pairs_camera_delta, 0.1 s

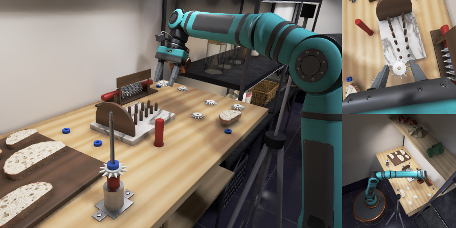R -27 -122 978, -31 95 1, -84 -28 47, 55. Base. Camera 430, 6 -91 -42

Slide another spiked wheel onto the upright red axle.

position x=-9 y=-3 z=-66 rotation rx=-0.2 ry=-3.8 rz=-1.5 grip=-10 | base forward=+0 left=+0 turn_left=+0.0
